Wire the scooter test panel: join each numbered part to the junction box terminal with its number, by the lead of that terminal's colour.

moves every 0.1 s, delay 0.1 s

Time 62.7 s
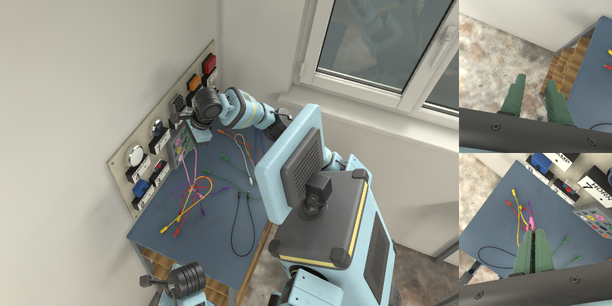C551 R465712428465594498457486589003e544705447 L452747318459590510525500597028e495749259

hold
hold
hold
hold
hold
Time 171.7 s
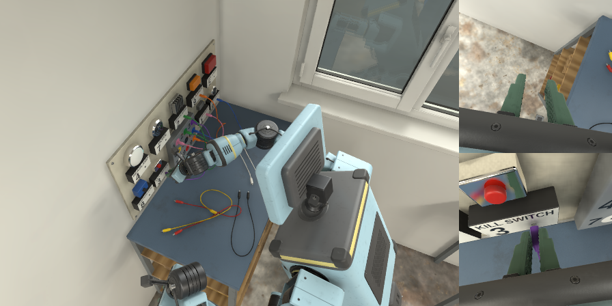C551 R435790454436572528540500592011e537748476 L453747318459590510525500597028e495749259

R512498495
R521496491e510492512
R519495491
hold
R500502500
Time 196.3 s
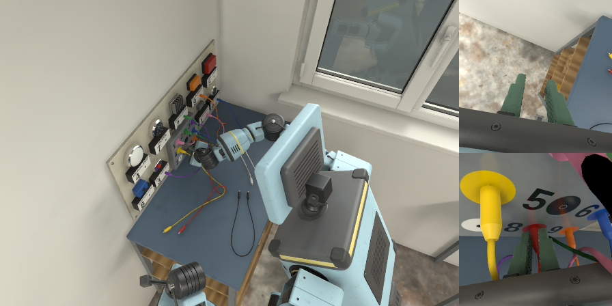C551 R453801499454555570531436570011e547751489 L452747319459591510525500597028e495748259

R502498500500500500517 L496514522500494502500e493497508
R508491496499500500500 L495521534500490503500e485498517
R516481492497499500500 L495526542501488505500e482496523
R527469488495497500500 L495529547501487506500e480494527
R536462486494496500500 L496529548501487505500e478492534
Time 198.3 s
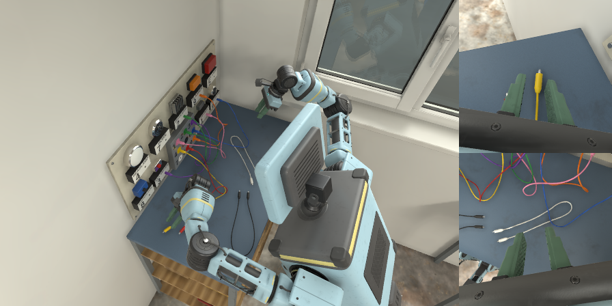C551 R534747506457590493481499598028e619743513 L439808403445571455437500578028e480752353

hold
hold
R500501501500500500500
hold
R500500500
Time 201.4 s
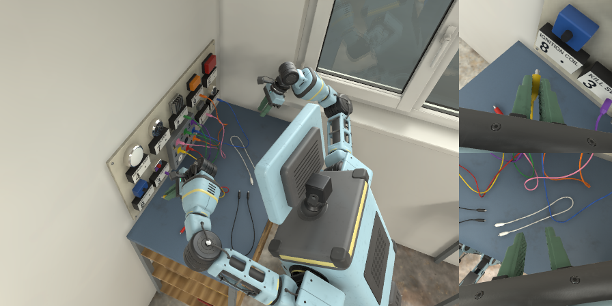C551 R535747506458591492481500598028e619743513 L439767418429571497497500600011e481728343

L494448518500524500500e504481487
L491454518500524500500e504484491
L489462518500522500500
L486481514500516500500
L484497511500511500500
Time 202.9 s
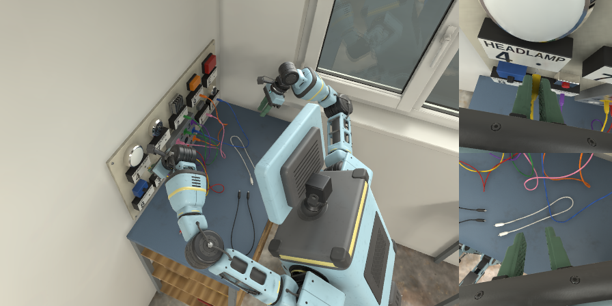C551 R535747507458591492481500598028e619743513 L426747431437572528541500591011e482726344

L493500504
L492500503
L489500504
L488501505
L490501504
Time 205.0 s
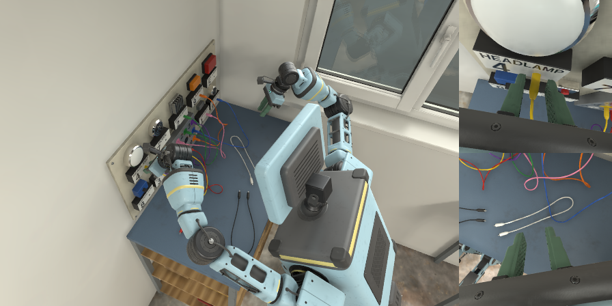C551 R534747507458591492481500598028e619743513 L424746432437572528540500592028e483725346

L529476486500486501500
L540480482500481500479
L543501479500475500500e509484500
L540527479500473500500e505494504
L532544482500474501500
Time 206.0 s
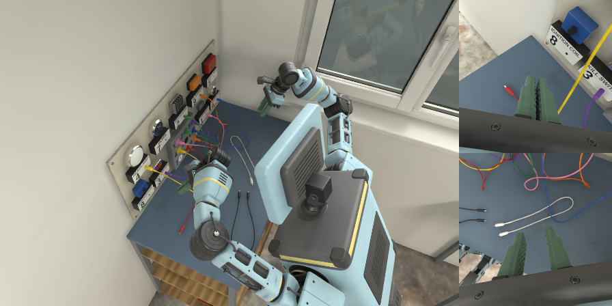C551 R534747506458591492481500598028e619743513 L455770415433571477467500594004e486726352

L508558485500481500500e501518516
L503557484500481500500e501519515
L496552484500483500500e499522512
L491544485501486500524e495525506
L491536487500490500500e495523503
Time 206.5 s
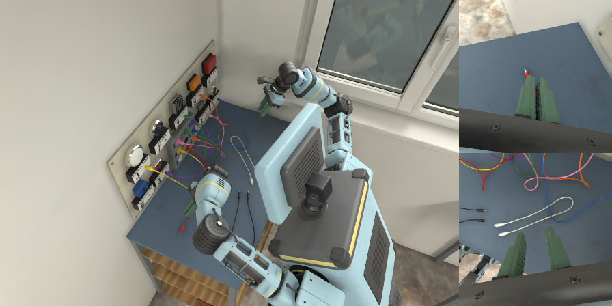C551 R534747507458591492481500598028e619743513 L456800407445571455437500578004e486737359

L492524490500493500500
L496512495
L498503499
L500500500500500500500
hold
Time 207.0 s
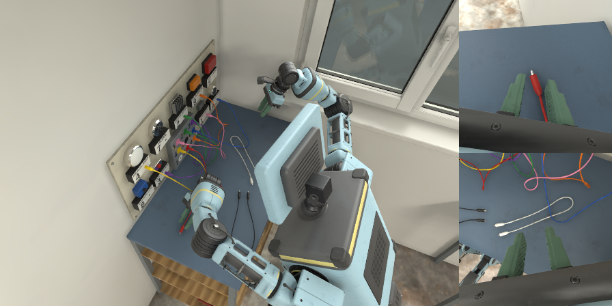C551 R534747507458591492481500598028e619743513 L454809404449571451430500572028e485741359

hold
hold
L494507499
L490514498500499500500
L492516498
L496514499
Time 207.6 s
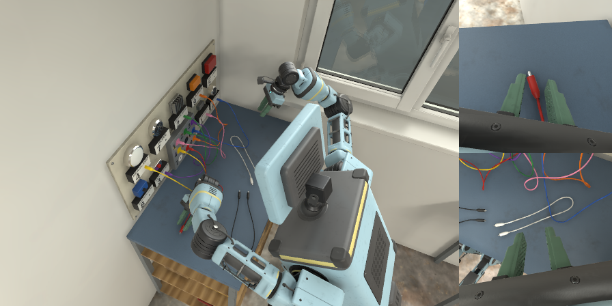C551 R534747507458591492481500598028e619743513 L451814403450571450430500571028e484745360

L498509500
L499505500
L500502500
hold
hold
L500500500500500500472
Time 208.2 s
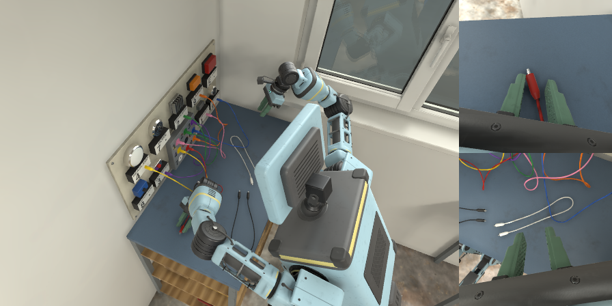C551 R534747507458591492481500598028e619743513 L450816403450571450430500571028e484747360

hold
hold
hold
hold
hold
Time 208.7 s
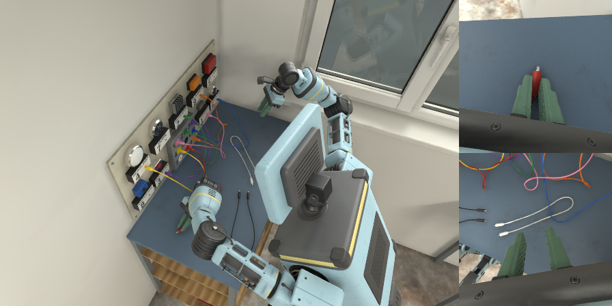C551 R534747507458591492481500598028e619743513 L450816403449570450430500571010e484747360

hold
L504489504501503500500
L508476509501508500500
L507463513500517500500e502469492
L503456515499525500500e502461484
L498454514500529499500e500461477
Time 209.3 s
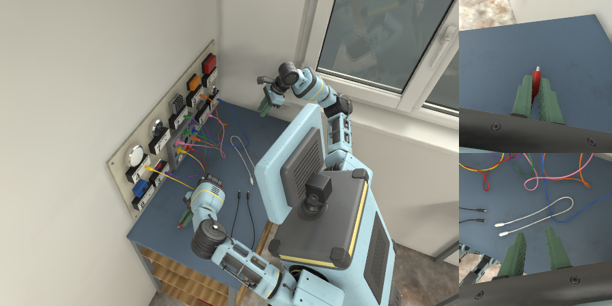C551 R534747507458591492481500598028e619743513 L453804407441571461444500583010e485735356

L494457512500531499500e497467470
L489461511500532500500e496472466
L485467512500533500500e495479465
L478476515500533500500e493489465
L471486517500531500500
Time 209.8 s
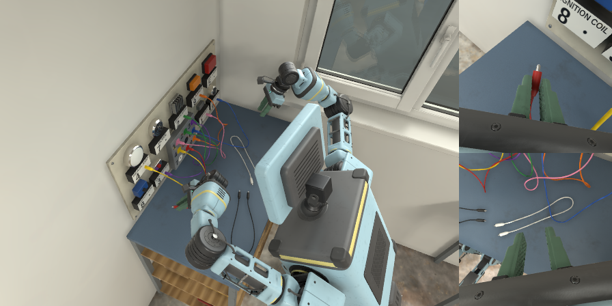C551 R535747506458591492481500598028e619743513 L447783414429571501501500600011e482722338

L465502518500526500500
L463513518500520500500
L469517514500513500500
L478514510500508500500e496513503
L489508505500504500500
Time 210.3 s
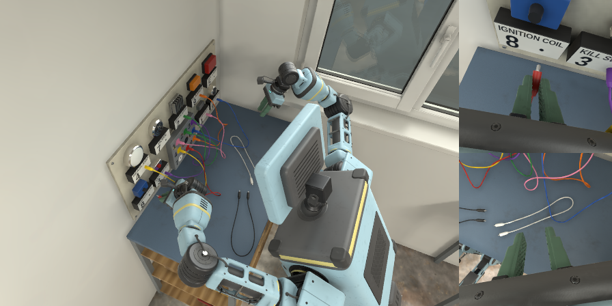C551 R534747507458591492481500598028e619743513 L430786423435571527538500592010e478730334

hold
hold
hold
L497502501495500489500e498510508
L495504501490500479500
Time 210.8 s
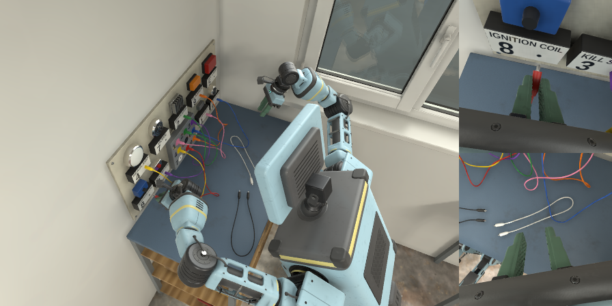C551 R535747506458591492481500598028e619743513 L428787424440575527541500591010e477732335

L495504502489501476500
L495503503493501483500
L494501503496500490500
L493500503
L493500503
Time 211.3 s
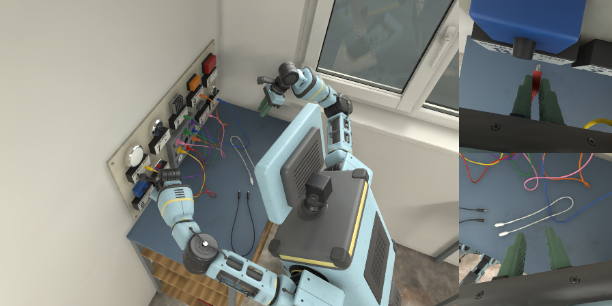C551 R534747507458591492481500598028e619743513 L425789425463591517541500591010e479738346

L493500503
L492500504
L489500505
L486501506
hold
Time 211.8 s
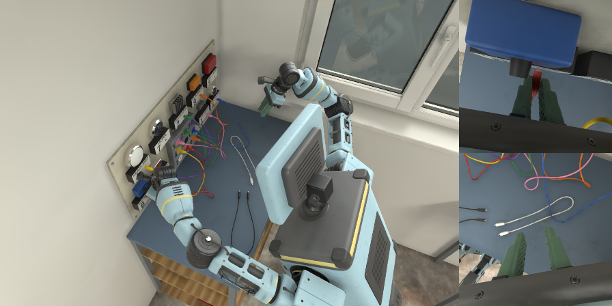C551 R535747506458591492481500598028e619743513 L422788426464592516541500591011e481740351

hold
hold
L497501502
L500501500
L501501500
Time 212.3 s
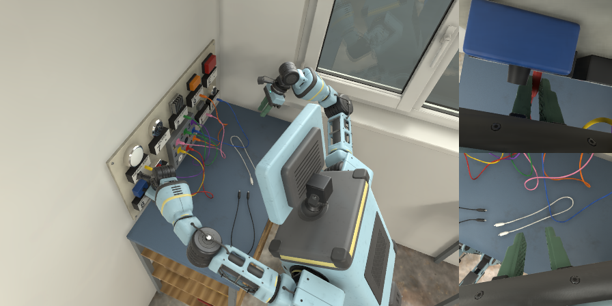C551 R534747506458591492481500598028e619743513 L422789426463591517541500591011e480740350

hold
hold
R498508495499494501500 L501501500500501499513
R496518488499486503500 L502499500500501499517
R496528482499478505500 L507491496500502500500
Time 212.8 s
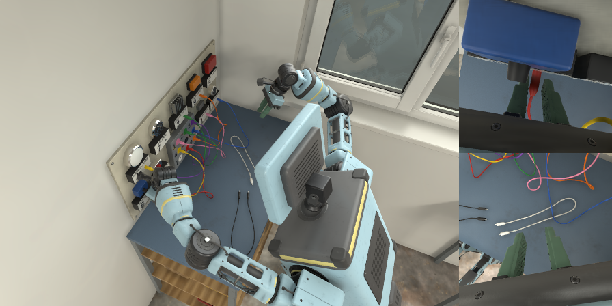C551 R534751504458590487471500596028e621745513 L422789426463591517542499591028e480740349

R496535477498473506500 L515481491500504501500
R495538474497470506500 L522471482500507501500
R495539473496469505500 L527465474500510500500e495474456
R495541472495469505500 L525463463500512499500e497474447
R495540473495469505500 L521467455500512499500
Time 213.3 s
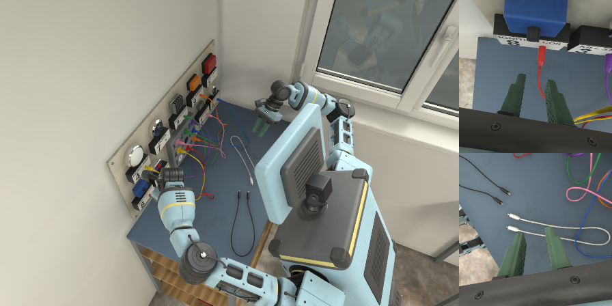C551 R531771490464583459425501567028e624751513 L434774415465591523555500584028e477728329

R495541472495468504500 L516469450500511499500
R495542472494468503500e477505504 L513472447500511499500
R495543473493469503500e472505504 L510474446500511499500
R495543472494470502500e467507503 L508475444500510500500
R496541473494472501500 L506477443499510499500e509510449
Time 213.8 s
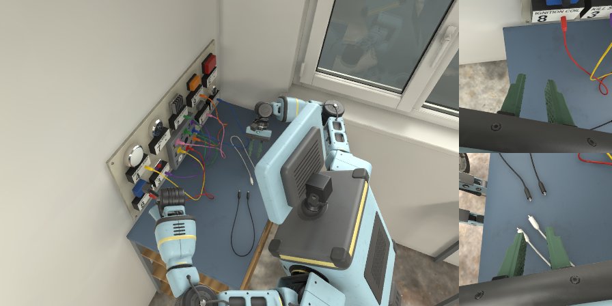C551 R529794475491575435401500514028e611755515 L441759387470591530570500571028e480725298

R497537476495475500500 L505477443500510499500
R499531482496482500500 L504479443500510499500
R500523487498489500500 L504479443500510500500e513515460
R501511493 L503480448499509500500e512514468
R500504498500499500500 L502484453499508499500
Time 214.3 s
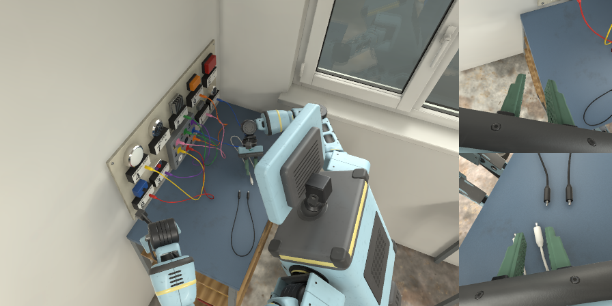C551 R528808466511571430401500485028e598760514 L443747357476590535582500557028e486732276

L502487463500506499500
L501490474500504500500
L500495487
R500500500 L500499496
hold
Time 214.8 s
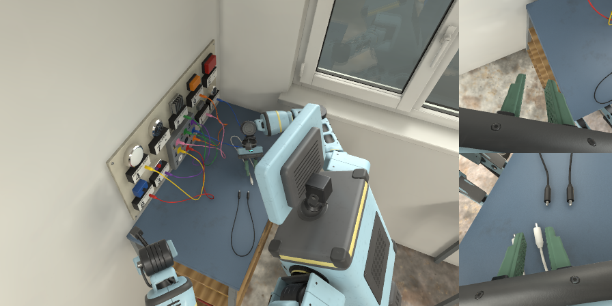C551 R528809466511570430401500485028e598760514 L444742345478591536586500552028e490734269

hold
hold
hold
R501500500
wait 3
R500508496
R500516493500499500500
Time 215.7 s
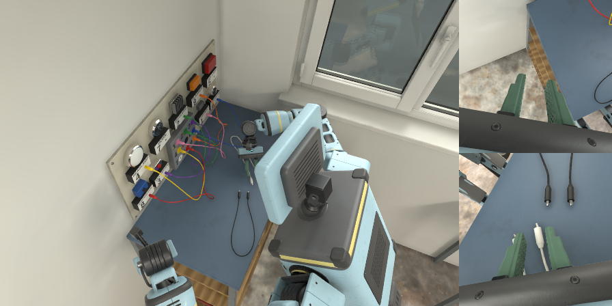C551 R528809466511571430401500485028e598761514 L444743345478591536586500552028e490734269

R500518494
R500514497
R500510499
R500506500
hold
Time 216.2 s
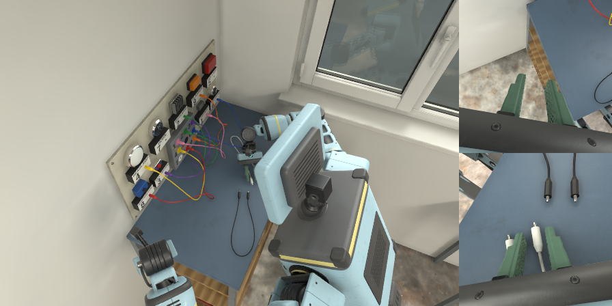C551 R528816464512570430401500484028e597763514 L444743345478591536586500552028e490734269

hold
R500500500500500500472
hold
hold
hold
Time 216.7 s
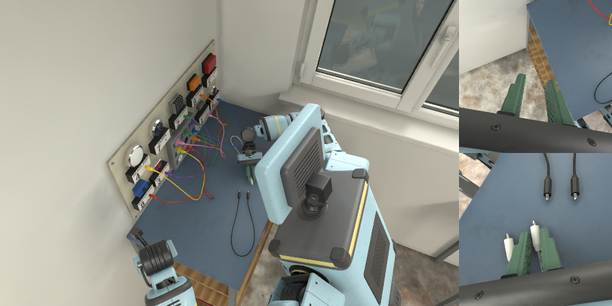C551 R528817464511570430401500484012e597763514 L444743345478591536586500552028e490734269

hold
hold
R498488505500504501500
R495476511500510502500
R488470512500519504500
R480468509500527505500
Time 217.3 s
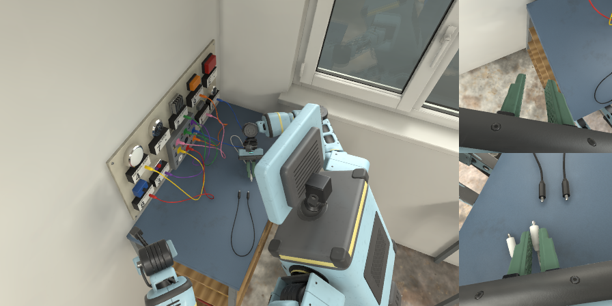C551 R526808467498571429400497500011e603761515 L444743345478591536586500552028e490734269

R475470505500531506500e526487501
R473474502501532506500 L500500500
R473478500502532506500
R473480499502532505500
R474482498502530504500
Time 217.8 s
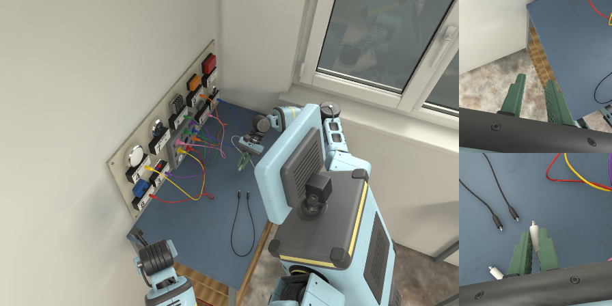C551 R512795468453571447418487555011e612756515 L444742345478591536586500552028e490734269

R475484497503528504500
R476486497503527504500
R476489498503526503500
R475490500503526502500
R470491502504528502500e458503498 Le500499500
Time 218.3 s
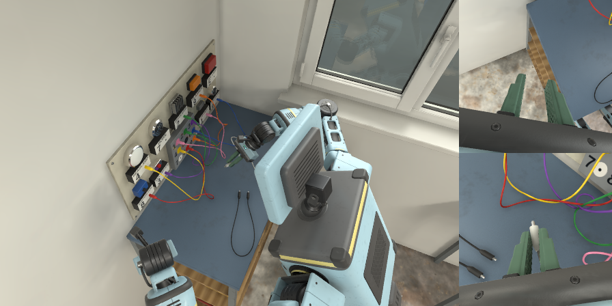C551 R498788467431569481455478586011e604752515 L444743345478591536586500552028e490734269

R464492503505532502500e443507493
R459497506505534502500e432501485
R454501508506534501500e429497479
R450509513506532500500e430500472
R448518517505529500500e436504467
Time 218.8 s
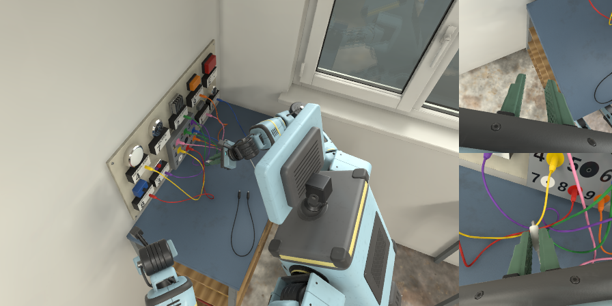C551 R475788471433567531511468594011e569753506 L444743345478591536586500552028e490734269

R452524518504522499500
R459526518503517499500
R469522516502512499500
R478516512501508499500
R488509507501504499500
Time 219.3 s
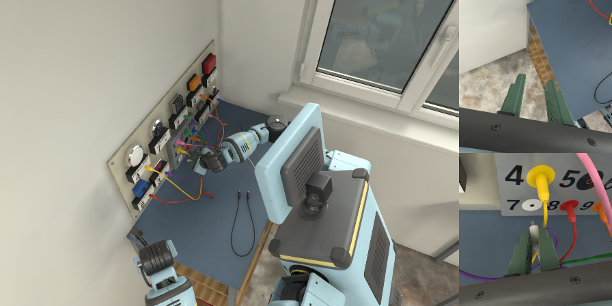C551 R455798479445566552537463585011e550758492 L444743345478591536586500552028e490734269

R496505503
hold
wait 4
R500501501
hold
hold
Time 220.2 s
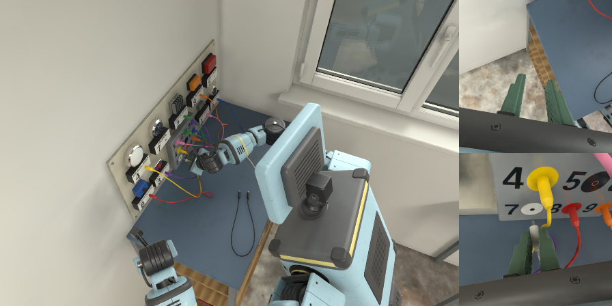C551 R454800479446566553537462585011e549759491 L444743345478591536586500552028e490734269

hold
R496501503500501500500
R493502505499502499500
R492503505
R493502504
R493501504
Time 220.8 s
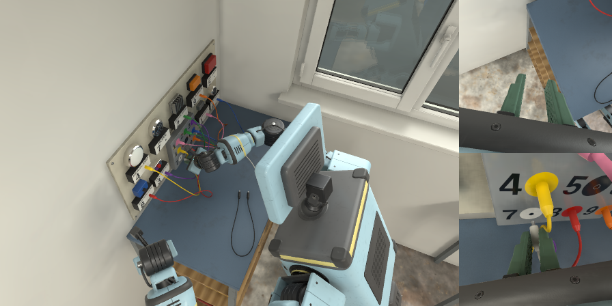C551 R451800481448567553538463584011e547759489 L444743345478591536586500552028e490734269

R492500504e494497495
R492500503
R492500503
R490500505
R489500506
